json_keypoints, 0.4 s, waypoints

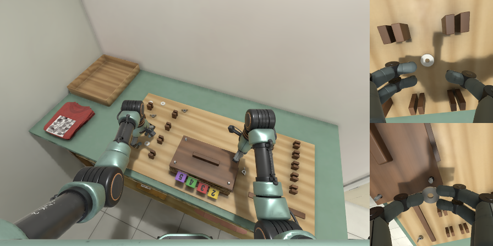R 453 -225 963, 0 0 -100, 78 -63 0, 17, tips 0 -20 130, 12 15 131, -12 15 131. L 570 197 874, 0 0 -100, -83 56 0, 40, tips 0 29 130, 12 -28 131, -12 -28 130. Base. Head 0 54. Camera 126 1 1641, 58 0 -81, 0 -100 0
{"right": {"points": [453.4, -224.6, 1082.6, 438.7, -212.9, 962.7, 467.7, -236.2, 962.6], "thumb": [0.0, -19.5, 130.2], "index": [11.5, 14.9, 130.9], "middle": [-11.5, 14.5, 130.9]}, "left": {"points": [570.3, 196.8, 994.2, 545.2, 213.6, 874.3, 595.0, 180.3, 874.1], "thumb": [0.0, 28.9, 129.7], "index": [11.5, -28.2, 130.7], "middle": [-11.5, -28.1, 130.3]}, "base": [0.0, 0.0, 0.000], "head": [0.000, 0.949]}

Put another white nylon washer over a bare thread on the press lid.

{"right": {"points": [454.0, -221.9, 1082.8, 444.9, -214.9, 962.8, 462.2, -228.7, 962.7], "thumb": [0.0, -12.8, 126.9], "index": [11.5, 9.5, 128.4], "middle": [-11.5, 9.0, 128.4]}, "left": {"points": [570.7, 196.0, 994.2, 545.6, 212.9, 874.2, 595.5, 179.7, 874.1], "thumb": [0.0, 28.7, 129.7], "index": [11.5, -28.5, 130.6], "middle": [-11.5, -28.2, 130.3]}, "base": [0.0, -0.1, 0.000]}
